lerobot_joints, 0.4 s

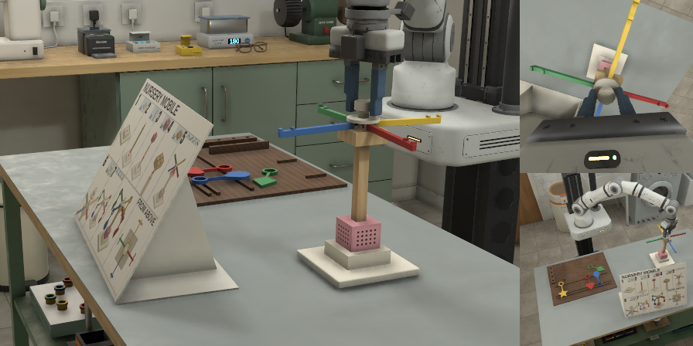R joints -42 46 59 0 75 -155, 565 461 1073, 0 0 -100, -29 96 0, 36. Torso joints 539. Base. Camera 1359 1547 1338, -47 -84 -27, -87 49 1
{"j1.pos": -42.4, "j2.pos": 46.5, "j3.pos": 58.6, "j4.pos": 0.2, "j5.pos": 74.7, "j6.pos": -154.7, "grip.pos": 33, "t1.pos": 538.5, "forward.pos": 0.0, "left.pos": 0.0, "turn_left.pos": 0.0}

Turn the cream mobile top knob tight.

{"j1.pos": -42.3, "j2.pos": 46.6, "j3.pos": 58.3, "j4.pos": 0.2, "j5.pos": 75.0, "j6.pos": -168.1, "grip.pos": 23, "t1.pos": 538.5, "forward.pos": 0.2, "left.pos": 0.0, "turn_left.pos": 0.0}
